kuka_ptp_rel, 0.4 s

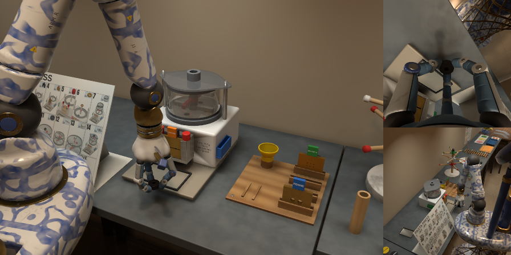R joints 58 24 6 143 -10 14 -138, 230 -217 67, 0 1 -100, -10 100 1, 22, tips 0 -19 146, 16 9 146, -17 9 145. Torso joints 572. Base. Camera -496 -495 654, 85 21 -48, 23 -97 -2

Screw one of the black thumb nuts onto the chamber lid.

GRIP(7.0)
SET_index({index_x 0.6, index_y -1.1, index_z -0.7})
SET_base({forward 5.9, left -91.8, turn_left 0.00})
